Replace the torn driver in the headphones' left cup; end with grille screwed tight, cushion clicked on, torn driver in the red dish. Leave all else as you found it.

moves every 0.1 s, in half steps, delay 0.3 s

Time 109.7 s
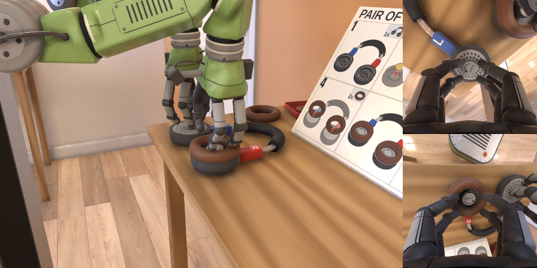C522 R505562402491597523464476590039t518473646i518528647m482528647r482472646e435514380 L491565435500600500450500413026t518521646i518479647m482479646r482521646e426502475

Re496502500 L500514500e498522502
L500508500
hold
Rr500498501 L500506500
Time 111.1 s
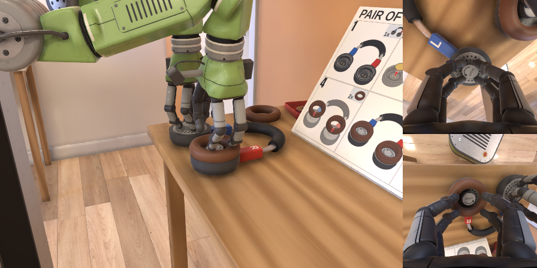C522 R505562402491597523464476590039t518473646i518528647m482528647r482472647e435513380 L492568435500600500450500413012t518514647i518486647m482485647r482516646e426505474

Rr500498501 Lt500494500i500506500
Lt500493499i500507499
Lt500495497i500507497m500505498r500495498
Lt500491495i500513494m500512496r500489496
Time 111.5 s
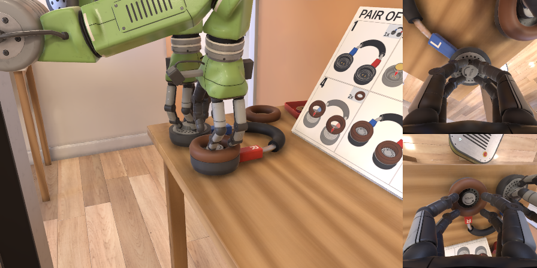C522 R505562402491597523464476590039t519473646i518528647m482528647r482472647e435513380 L492568435501600500450500413006t518511648i518489648m482484647r482516647e426505475

Lt500488493i500518491m500517493r500483493
Rt500493502r500498501 Lt500488494
hold
hold
L496504500500542500500
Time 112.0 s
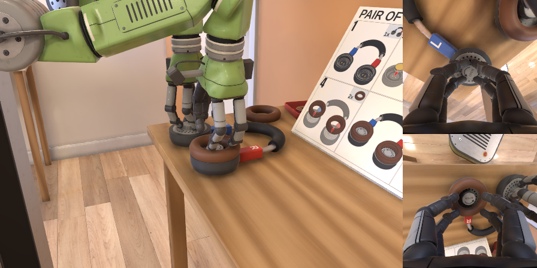C522 R505562402491597523464476590039t519473646i518528647m482528647r482472647e435513380 L492568435501600500450500413000t519508646i518492646m482487646r482514646e426505475

L496504500500586502500
L498504502502604502500
L498504502502604500500
L498504502500604500500
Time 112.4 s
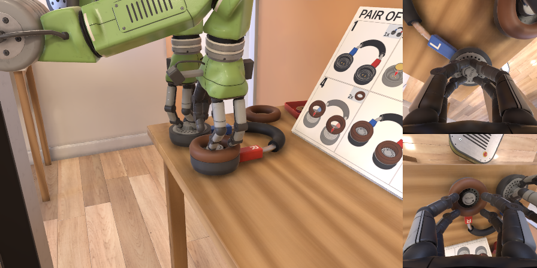C522 R505562402491597523464476590039t519473646i518528647m482528647r482472647e435513380 L492568435501600500441500420000t519506645i518493646m482487646r482514646e426505475

L498506502500604502500
Rt499493501 L500504502502606502500
L500504504502606500500
L500504504502604500500
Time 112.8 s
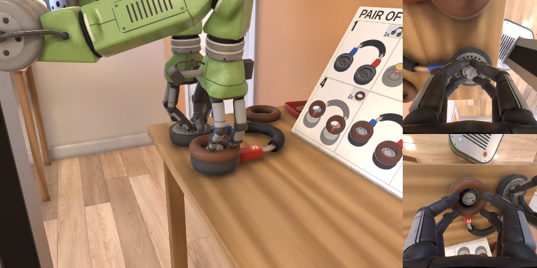C522 R505562402491597523464476590039t519473646i518528647m482528647r482472647e435513380 L492568435501600499401501483000t519506645i518493646m482488646r482514646e426508475

L500504502502604502500
Rr500497501 L500506502502604502500
Rt500493502 L500504502500604500500
L500504502502606500500
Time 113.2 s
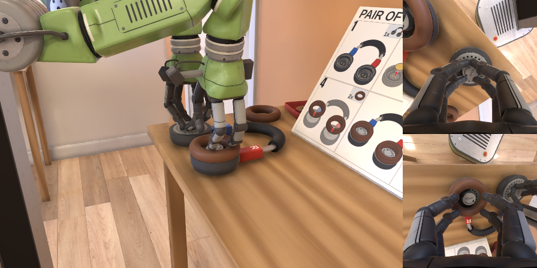C522 R505562402492597523464475590039t518473646i518528647m482528647r482472647e435513380 L492568435501600500423501564000t519506645i518493646m482488646r482514646e426511474

Rt500493502 L500504502502606500500
L500504500502604500500
L500504500502604500500
L500504500502604502500
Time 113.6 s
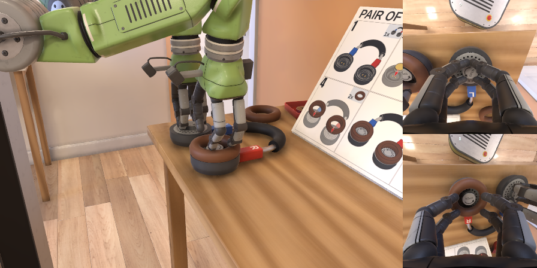C522 R505562402492597523464475590039t518473646i518528647m482528647r482472647e435513380 L491569435500600500481501598000t519506645i518493646m482488646r482514646e426514474

L502504500500606502500
L500504498500604500500
L500504498500604500500
L500504498500604500500
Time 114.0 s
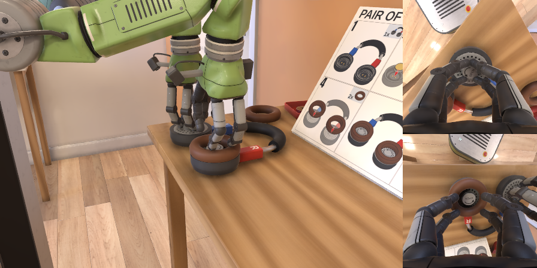C522 R505562402491597523464476590039t518473646i518528647m482528647r482472647e435513380 L491569435500600500554500584000t519506645i518493646m482488646r482514646e426516474

L500504496500606500500
L500504496502606500500
L500504496502602502500
L500504496500582502500
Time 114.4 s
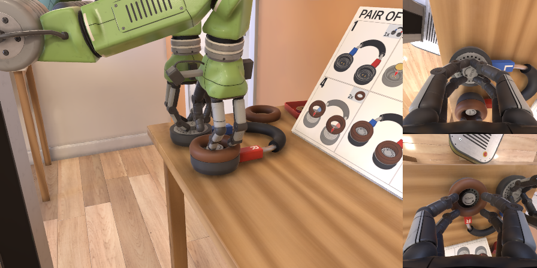C522 R505562402491597523464476590040t518473646i518528647m482528647r482472647e435513380 L491569435500600500597500523000t519506645i518493646m482488645r482514646e426519474

L500504496500562500500
Rt501493502 L500504496500554500500
L500504496500548500500
Rr500498500 L500504496500530500500
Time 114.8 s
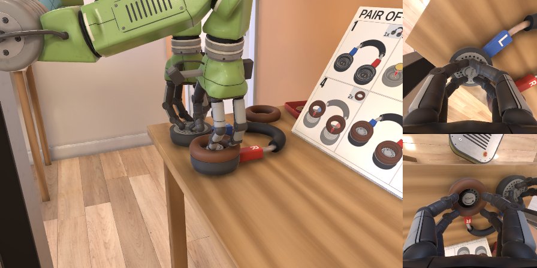C522 R505562402491597523464476590040t518472646i518528647m482528647r482472647e435513380 L492569435500600500587500450000t520505645i518492646m482490645r482514646e427522474

hold
hold
Rt500494501 L498504496498504502500
Lt498499499i500510496m500504498r500490497
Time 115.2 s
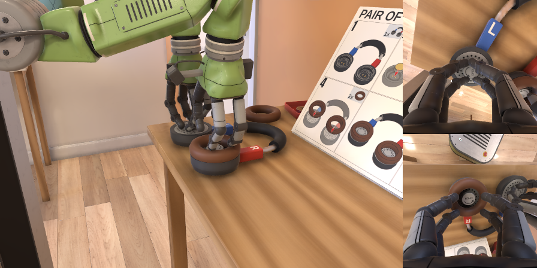C522 R505562402491597523464476590040t519472646i518528647m482528647r482471647e435513380 L492569436501600501571500429000t521504644i518491646m482493644r482513645e427523474

Lt498509501i500497499m500494501r500500499
Lt498516502i500489501m500487502r500507501
Rt499494502r500499501 Lt497518502i500487501m500485502r500508501
Lt497518503i500487502m500486502r500508502
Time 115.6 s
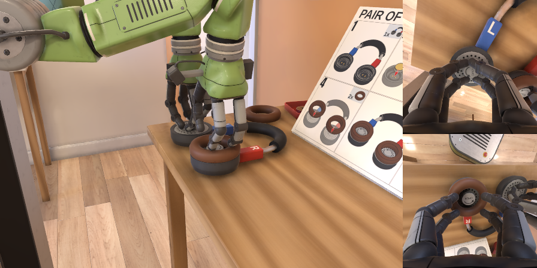C522 R505562402491597523464476590040t519472646i518528647m482528647r482471646e435513380 L492569436500600500570500429000t521504644i518492646m482493644r482514645e427523474

Lt498509501i500489501m500489502r500507502
Li500491501
Rr500498501 L500502500t500506500i500489500m500489501r500509501
L500490500t500512500i500484500m500483501r500516501
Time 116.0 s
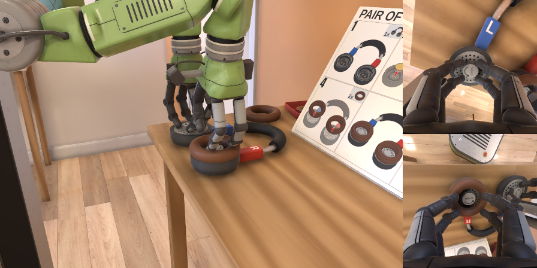C522 R505562402491597523464476590039t518473646i518528647m482528647r482472646e435513380 L492569435500600500570500428026t518522646i518481646m482480646r482520646e427523474

L504476504t501512500i500481500m500478500r500523500
L519464515500494500500t501513500m500484499r500518499
L534462528500486500500t501513500i500489500m500488499r500514499
L546474537500476500500t500515500i500488500m500489500r500512500
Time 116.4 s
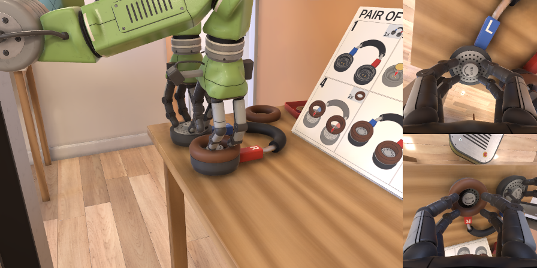C522 R505562402491597523464476590039t518473646i518528647m482528647r482472646e435513380 L492568435500600500570500428045t518530647i518469646m482470647r482528647e427522474

L552492541502468500500t500514500i500487500m500488500r500512500
Rr500498501 L553502543502462500500r500509500
L555504543500462500500
L555504543500462498500
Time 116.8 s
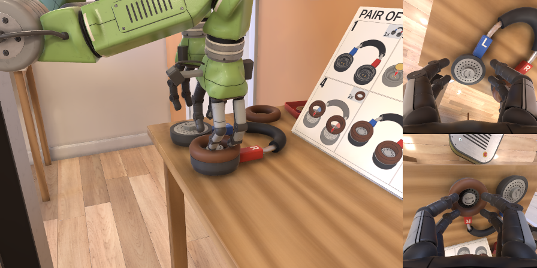C522 R505562402491597523464476590039t518473646i518528647m482528647r482472646e435513380 L498561440500600499576499436079t519547647i518452647m482451646r482548646e431519472

L553502543500462498500t500501500
L553502543502462498500
L554504541502462498500
L554504541500462498500
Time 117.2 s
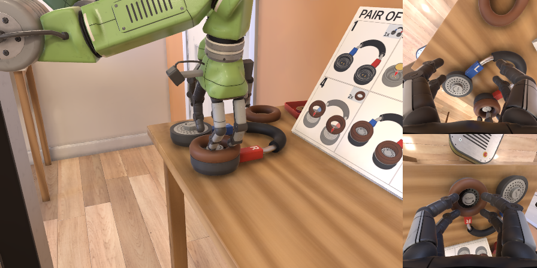C522 R505562402491597523464476590039t518473646i518528647m482528647r482472646e435513380 L510562450499600499591500460097t519556647i518443647m482443646r482557647e439518472

L553502543500462498500
L553502543500462498500
Rr500497501 L552502541500462498500
Rt500493502 L546502537502468498500
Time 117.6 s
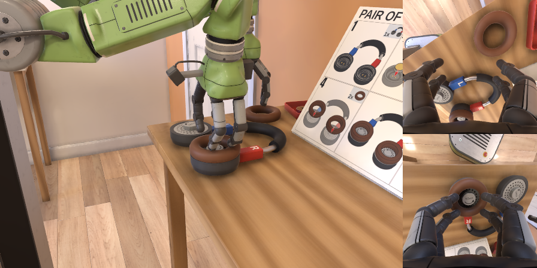C522 R505562402491597523464476590039t518473646i518528647m482528647r482472646e435513380 L522562459500600500599500487098t519557647i518443646m482443646r482557647e448516472

L536502528502468498500
L519502515500444498500
L506500504500418498500
L500498500500406498500
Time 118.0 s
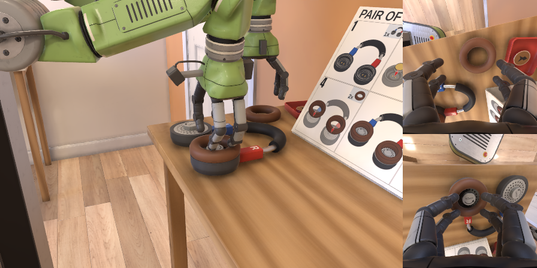C522 R505562402491597523464476590039t518473646i518528647m482528647r482472646e435513380 L533563468500600500599500514098t519557647i518443646m482443646r482557647e457513474

L498500498500404500500
L498500500500404500500
L500500500500404500500
L500500498500404500500e500494500
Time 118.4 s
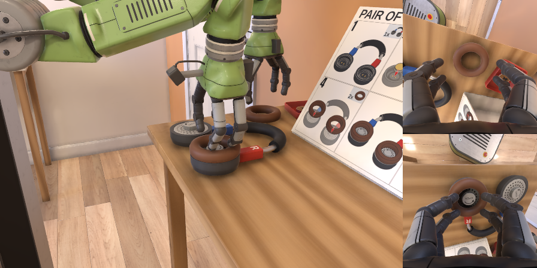C522 R505562402491597523464476590040t518473646i518528647m482528647r482472647e435513380 L535563471500600500571500570098t519557647i518443646m482443646r482557647e459510475

L500498500500410500500
L500498500500442500500
hold
Rt500494502
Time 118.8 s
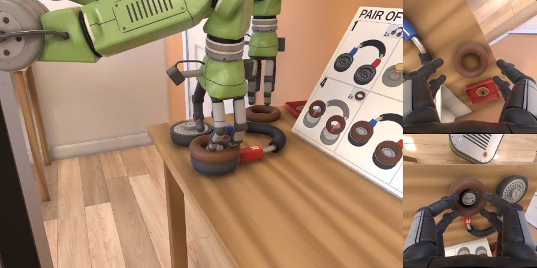C522 R505562402491597523464476590040t518473646i518528647m482528647r482472647e435513380 L535564471500600500516500599098t519557647i518443646m482443646r482557647e459508475

hold
hold
L500518500
L502536502
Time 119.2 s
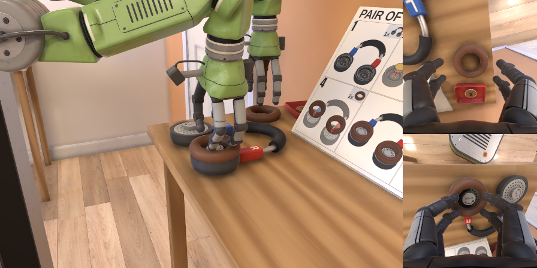C522 R505562402491597523464476590039t519473646i518528647m482528647r482472647e435513380 L535563471500600500490500600098t519557647i518443646m482443646r482557647e459508475

Rr500496501 L502546502
L500548502
L498540500
L498528500
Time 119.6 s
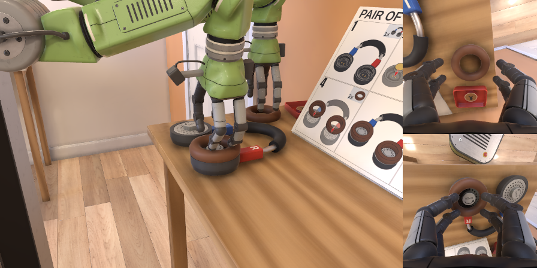C522 R505562402491597523464476590039t519473646i518528647m482528647r482472647e435513380 L536568471500600500491500600098t519557647i518443646m482443646r482557647e459509475

L498514500
hold
Rt499494502
hold
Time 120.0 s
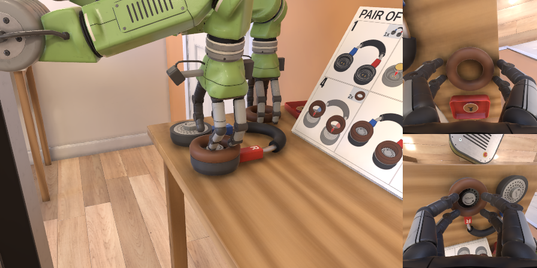C522 R505562402491597523464476590039t519473646i518528647m482528647r482472647e435513380 L536576471500600499491501600098t519557647i518443646m482443646r482557646e459512475

Lt500497500i500503500m500504500r500497500
Lt500494500i500506500m500506500r500495500
Lt500495500m500506500r500494500
Li500506501m500506501r500494501
L500502500t500499500i500506501m500506501r500494501
Lt500499500i500506500m500506500r500494500
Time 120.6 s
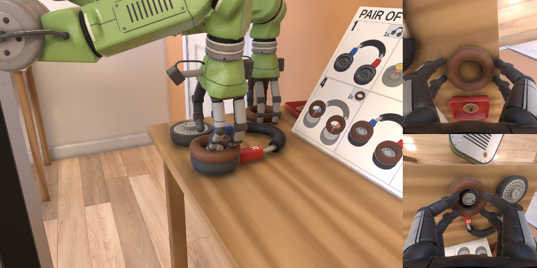C522 R505562402491597522464476590039t518473647i518528647m482528647r482472647e435513380 L536576471500600499491501600091t519553647i518446646m482446646r482555646e459512475

Lt500498500m500505500
Lt500497500i500505500m500499500r500501500
Lt500501500i500502500m500502500r500498500
Rt500494501 Lt500497500i500507500m500508500r500492500
L498500500t500495500i500510500m500511500r500489500
L498488500t500494500
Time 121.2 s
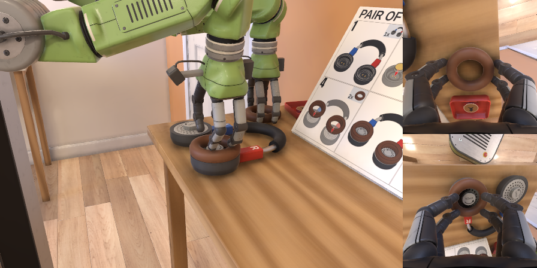C522 R505562402491597522464476590039t518473647i518528647m482528647r482472647e435513380 L536576471500600499491501600084t519551647i518451646m482450646r482551646e459512475

L500468500
L498444498m500508500
L490430491
L466442472
L441460452
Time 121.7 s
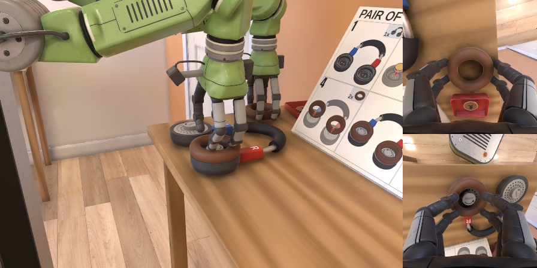C522 R505562402491597523464476590039t518473646i518528647m482528647r482472646e435513380 L536573471500600499491501600080t519549647i518454646m482453646r482549646e459511475

L425482441
Rr500496502 L422494437
L420500437
Rt500494502 L420500437
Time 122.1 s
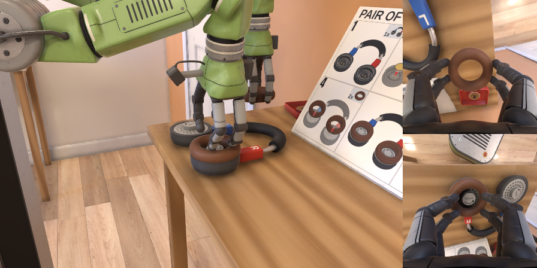C522 R505562402491597523464476590039t518473646i518528647m482528647r482472646e435513380 L529561465501600500491500600077t519548647i518455646m482455646r482547646e453508474

L420502437
L420502437i500504500
L424502439
Rr500496501 L429504444
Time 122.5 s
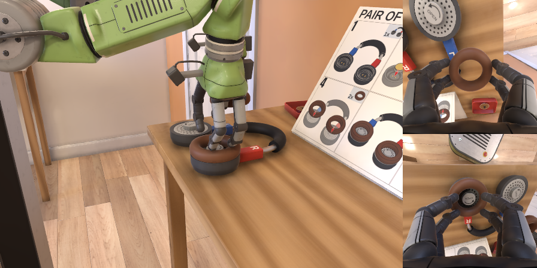C522 R505562402491597523464476590040t518473646i518528647m482528647r482472647e435513380 L512560452501600500491500600075t519547647i518456646m482456647r482546646e438508472

L448512459
L470518474500500500500
L487514489
L496506496498500502500
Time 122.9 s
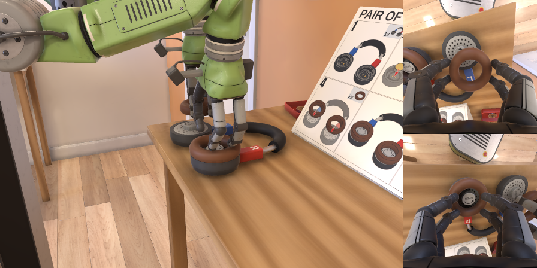C522 R505562402491597523464476590040t518472646i518528647m482528647r482472647e435513380 L496561439501600500491500600074t519546647i518457646m482456647r482546646e428507474

hold
L500500500
hold
hold
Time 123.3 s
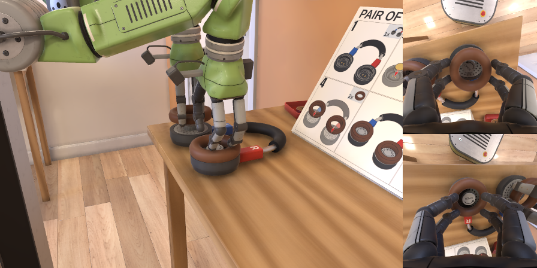C522 R505562402491597523464476590040t518472646i518528647m482528647r482472647e435513380 L492563435500600500491500600073t519546647i518457647m482457647r482545646e426508474

L500510498
L498520496
L498522496i500503500
L500520498
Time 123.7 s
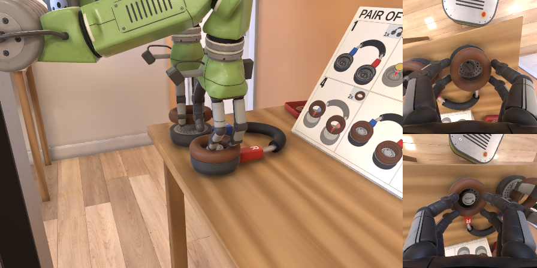C522 R505562402491597523464476590040t518472646i518528647m482528647r482472647e435513380 L492563436500600499491501600072t519546647i518458647m482457647r482545646e426508474

Lt500502500i500499500m500500501r500499500e498516502
L500504500t500505500i500493500m500494500r500505500
Rt501494502 Lt500508500i500489500m500490500r500509500
Li500490500
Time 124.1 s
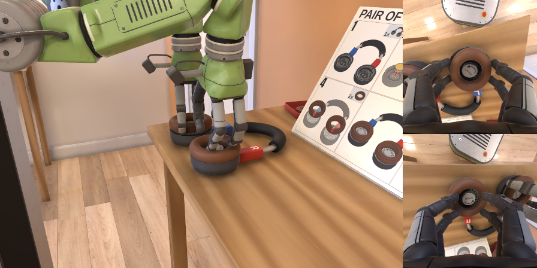C522 R505562402491597523464476590039t518473646i518528647m482528647r482472647e435513380 L492568435500600500491500600073t519546647i518458647m482456647r482545646e426510474

Rr500497500 Lr500505500
Rt500494501
hold
Lm500499500
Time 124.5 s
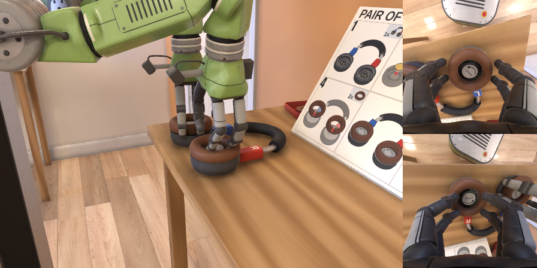C522 R505562402491597523464476590039t519473647i518528647m482528647r482472647e435513380 L492568435500600499491500600091t519554647i518447647m482447647r482553647e426511474

Rr500497501
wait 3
L500486500t500504500i500496500m500496500r500504500
L500472500
L502468500
Rt499494502 L502472500r500502500
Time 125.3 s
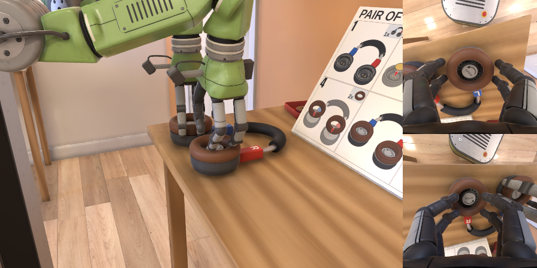C522 R505562402491597523464476590039t519473646i518528647m482528647r482472646e435513380 L492568435500600500491500600092t519554647i518446647m482446647r482554647e426511474

Rr500498501 L500482500
hold
hold
Lt500496500i500502500m500502500r500498500
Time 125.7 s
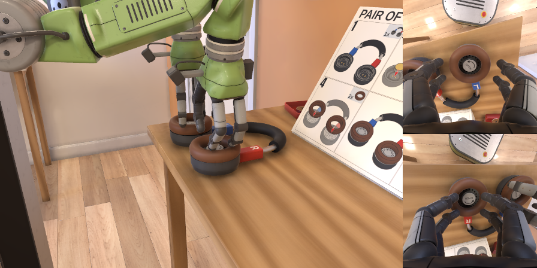C522 R505562402491597523464476590039t518473646i518528647m482528647r482472646e435513380 L492561435500600499491501600099t519558647i518443647m482443647r482558647e426508474

Rr500498502 Lt500491500i500508500m500508500r500492500
Lt500488500i500512500m500511500r500489500
Rt500493502 Li500512500m500511500r500489500
Lt500495500i500512500m500511500r500488500
Lt500497500i500512500m500512500r500488500
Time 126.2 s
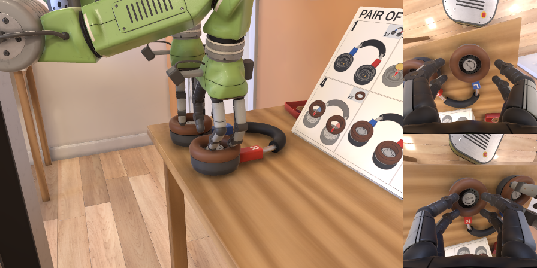C522 R505562402491597523464476590039t518473646i518528647m482528647r482472647e435513380 L492561435500600500491500600088t519551647i518447647m482447647r482553647e426508474

Lt500496500i500505500m500510500r500489500
Rr500498501 Lt500494500i500505500m500505500r500495500
Li500503500m500503500r500497500
Lt500495500i500503500
